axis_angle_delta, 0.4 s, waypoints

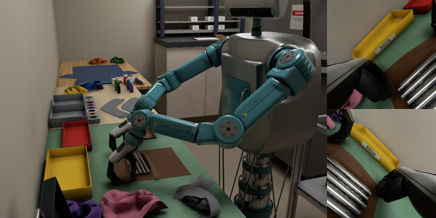R 585 -105 15, 5 0 -100, 100 -1 5, 0, tips 16 44 123, 23 54 126, 5 51 124. L 599 105 19, -19 0 -98, -98 1 19, 37, tips 15 -21 124, 21 -73 125, 4 -73 125. Base. Camera 749 1102 589, -27 -91 -31, -96 28 0

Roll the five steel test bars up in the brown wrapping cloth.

right position: 0.0 0.0 0.0; thumb: 0.2 2.2 -1.0; index: -0.3 -1.7 -0.7; middle: 0.0 -0.7 -0.3
left position: 0.2 0.0 -0.1; rotation: 0.02 -1.00 0.00 3.9; gripper: 5.1; thumb: 0.0 0.6 0.0; index: 0.0 -0.9 0.0; middle: 0.0 -0.6 0.0
base: 0.0 0.0 0.0
